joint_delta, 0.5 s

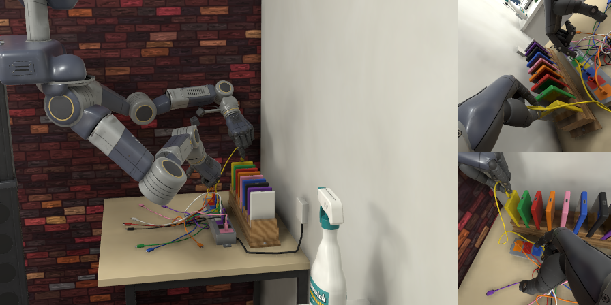R joints 31 52 -87 93 40 -56 93, 501 47 142, -11 69 -71, 93 -18 -32, 50, tips 15 2 125, 15 91 126, 6 43 74, -10 40 66, -21 39 60. L joints 8 71 -14 22 57 -87 -103, 676 130 186, 22 -12 -97, 10 99 -10, 0, tips 14 -40 124, 16 -56 126, 7 -45 62, -11 -42 56, -22 -42 51. Torso joints 644. Base. Camera -71 -1752 739, 34 91 -26, 94 -35 -1

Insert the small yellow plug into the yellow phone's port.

R499501501499501500500499t500500500m500500500r500500500l500501500 L503471494550487509530501t503483494i503518493m500501501r500499500l500500500 B500500500
